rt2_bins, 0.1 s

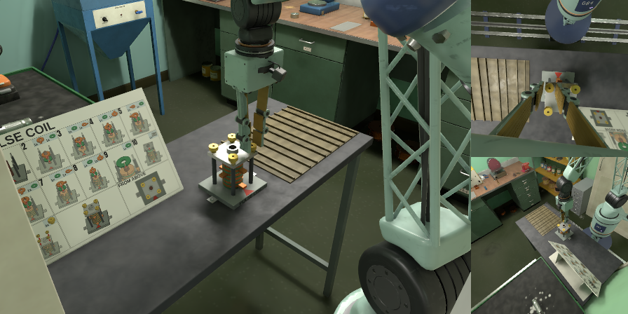R 492 -271 152, 0 0 -100, 28 96 0, 34. Base. Camera 57 509 693, 44 -71 -55, -85 -53 0

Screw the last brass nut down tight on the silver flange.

0 128 128 128 128 128 135 206 128 128 128
